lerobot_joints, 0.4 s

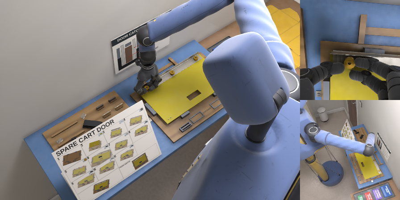R joints 86 55 -119 103 -60 -9 -121, 665 -417 33, -1 -1 -100, -23 -97 1, 14, tips 0 -23 159, 15 19 160, -15 9 160. Torso joints 911. Base. Camera 17 407 1402, 36 -46 -81, -79 -62 1
{"j1.pos": 86.4, "j2.pos": 55.3, "j3.pos": -118.6, "j4.pos": 102.9, "j5.pos": -60.3, "j6.pos": -9.2, "j7.pos": -120.9, "grip.pos": 10, "thumb_x.pos": 0.0, "thumb_y.pos": -23.0, "thumb_z.pos": 158.9, "index_x.pos": 15.2, "index_y.pos": 18.8, "index_z.pos": 160.1, "middle_x.pos": -15.2, "middle_y.pos": 9.1, "middle_z.pos": 160.1, "t1.pos": 910.6, "forward.pos": 0.0, "left.pos": 0.0, "turn_left.pos": 0.0}

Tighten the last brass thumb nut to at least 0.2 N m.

{"j1.pos": 86.4, "j2.pos": 55.3, "j3.pos": -118.6, "j4.pos": 103.0, "j5.pos": -60.3, "j6.pos": -9.2, "j7.pos": -120.9, "grip.pos": 0, "thumb_x.pos": 0.0, "thumb_y.pos": -5.8, "thumb_z.pos": 149.2, "index_x.pos": 15.2, "index_y.pos": 4.7, "index_z.pos": 153.1, "middle_x.pos": -15.2, "middle_y.pos": -1.8, "middle_z.pos": 152.0, "t1.pos": 910.6, "forward.pos": 0.0, "left.pos": 0.0, "turn_left.pos": 0.0}
